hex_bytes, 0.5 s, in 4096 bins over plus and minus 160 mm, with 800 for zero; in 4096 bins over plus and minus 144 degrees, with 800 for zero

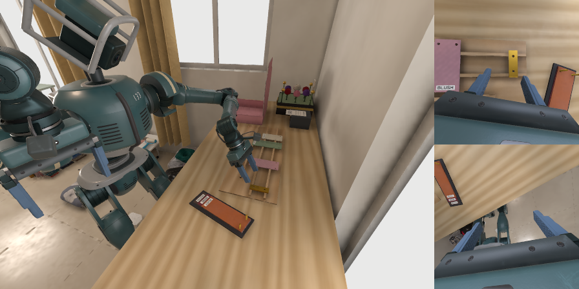R -278 259 263, 0 100 0, -57 0 -82, 110. L 117 499 564, 43 86 -27, -52 0 -85, 65. Base. Camera 563, -1 54 84, 100 3 0

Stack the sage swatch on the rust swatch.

8008008008008008000007A22107E28217FE7CC68F800800800
